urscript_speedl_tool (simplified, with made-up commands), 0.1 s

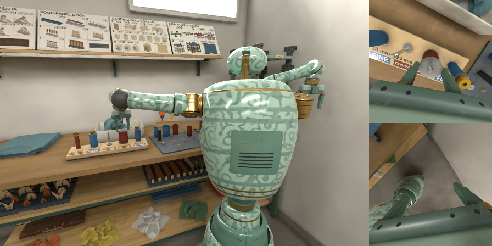R 704 178 1006, 0 100 0, 100 0 -7, 110. L -390 319 1066, -1 100 0, 86 1 51, 57. Base. Camera 445, 0 26 97, 100 1 0

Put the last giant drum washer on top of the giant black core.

right: speedl(in_tool([0.000, 0.000, 0.000, 0.00, 0.00, 0.00]), a=5)
right: rq_move(0)
left: speedl(in_tool([0.005, 0.004, -0.001, 0.00, 0.00, 0.00]), a=5)
left: rq_move(95)
set_base([0.000, 0.000, 0.00])
